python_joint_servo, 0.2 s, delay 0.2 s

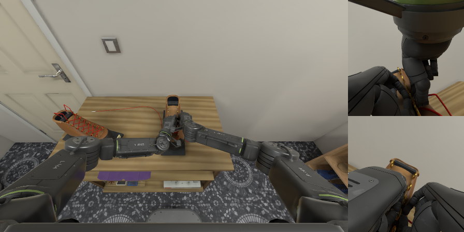R joints 47 26 -80 90 -8 -54 99, 587 -32 121, 36 26 -90, 93 -11 34, 0, tips 15 30 91, 16 45 92, 5 38 54, -9 36 48, -18 35 44. L joints 52 21 -102 80 -48 -56 136, 586 -14 125, 66 -38 -65, -71 0 -71, 0, tips 14 -32 90, 16 -44 92, 6 -38 55, -8 -34 50, -18 -34 44. Torso joints 848. Base. Head 0 50. Camera 131 0 713, 64 0 -77, 0 -100 0
right.servo_j([0.813, 0.461, -1.395, 1.563, -0.144, -0.938, 1.728])
right.gripper.move(0.000)
right.move_thumb(0.015, 0.030, 0.091)
right.move_index(0.016, 0.045, 0.092)
right.move_middle(0.005, 0.038, 0.054)
right.move_ring(-0.009, 0.036, 0.048)
right.move_little(-0.018, 0.035, 0.044)
left.servo_j([0.910, 0.366, -1.772, 1.392, -0.836, -0.971, 2.371])
left.gripper.move(0.000)
left.move_thumb(0.014, -0.032, 0.090)
left.move_index(0.016, -0.044, 0.092)
left.move_middle(0.006, -0.038, 0.055)
left.move_ring(-0.008, -0.034, 0.050)
left.move_little(-0.018, -0.034, 0.044)
torso.move(0.848)
base.move(0.000, 0.000, 0.000)
head.move(0.001, 0.874)

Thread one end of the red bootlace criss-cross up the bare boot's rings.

right.servo_j([0.814, 0.460, -1.395, 1.560, -0.143, -0.937, 1.727])
right.gripper.move(0.008)
right.move_thumb(0.015, 0.026, 0.091)
right.move_index(0.015, 0.055, 0.092)
right.move_middle(0.005, 0.037, 0.058)
right.move_ring(-0.009, 0.034, 0.051)
right.move_little(-0.018, 0.033, 0.046)
left.servo_j([0.910, 0.365, -1.772, 1.391, -0.837, -0.970, 2.371])
left.move_thumb(0.015, -0.036, 0.088)
left.move_index(0.017, -0.040, 0.090)
left.move_middle(0.006, -0.037, 0.055)
left.move_ring(-0.009, -0.035, 0.049)
head.move(-0.001, 0.873)
